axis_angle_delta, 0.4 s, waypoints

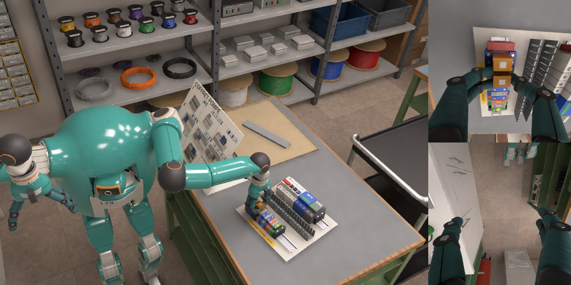R 375 -227 385, 0 0 -100, 0 100 0, 126, tips 0 -75 146, 12 74 147, -12 74 147. L 389 454 69, 2 10 -99, -17 98 10, 22, tips 0 22 145, 12 -17 146, -12 -16 142. Base. Camera 1123 -130 1215, -66 35 -67, 45 89 2

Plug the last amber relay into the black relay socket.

right position: 0.2 0.2 0.0; rotation: -0.78 0.63 -0.01 0.1
left position: 0.1 0.2 -0.3; rotation: -0.08 0.98 0.20 0.8; gripper: 0.7; thumb: 0.0 -2.0 -0.8; index: 0.0 1.4 -0.4; middle: 0.0 1.1 -0.2
base: 0.0 0.0 0.0
